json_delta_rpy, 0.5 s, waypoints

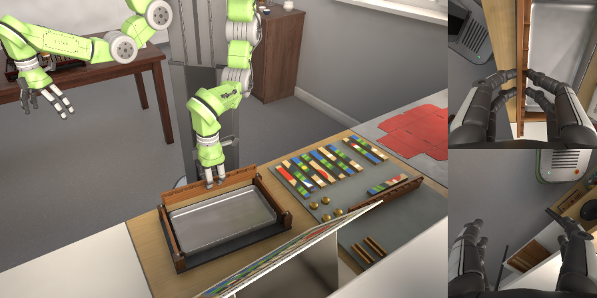R 349 -386 235, 0 0 -100, 0 100 0, 126, tips 18 -74 147, 18 74 147, -18 74 147, -18 -74 147. L 408 194 105, -1 0 -100, 78 63 0, 10, tips 18 12 146, 18 -14 146, -18 -14 146, -18 12 146. Base. Camera 1009 426 721, -75 -24 -61, -28 96 -3

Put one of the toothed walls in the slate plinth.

{"right": {"position": {"x": 0.1, "y": 0.0, "z": 0.0}}, "left": {"position": {"x": -0.3, "y": -0.2, "z": -11.5}, "rotation": {"roll": 0.0, "pitch": -0.1, "yaw": 0.1}, "grip": 0.00, "thumb": {"thumb_x": 0.0, "thumb_y": -15.1, "thumb_z": -7.0}, "index": {"index_x": 0.0, "index_y": 23.0, "index_z": -12.0}, "middle": {"middle_x": 0.0, "middle_y": 21.8, "middle_z": -10.8}, "ring": {"ring_x": 0.0, "ring_y": -22.0, "ring_z": -11.0}}}
